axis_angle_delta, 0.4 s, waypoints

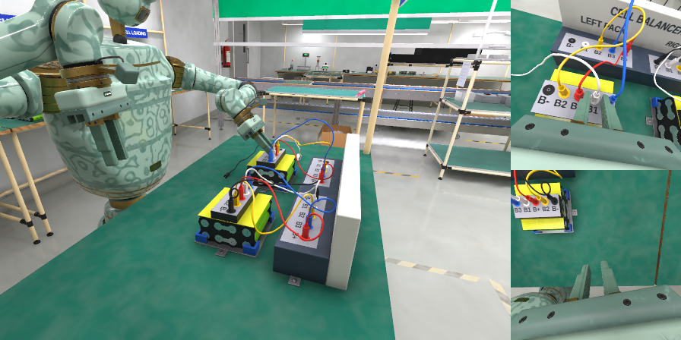R 370 -348 252, 15 2 -99, 19 -98 1, 20. L 527 128 127, 70 -1 -71, -1 -100 0, 20. Base. Camera 752 -695 431, -29 86 -41, 95 32 1

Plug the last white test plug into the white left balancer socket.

right position: 0.0 0.0 0.0; rotation: 0.48 -0.10 0.87 0.1
left position: -1.9 1.4 6.8; rotation: 0.20 0.96 -0.18 3.0
base: 0.0 0.0 0.0
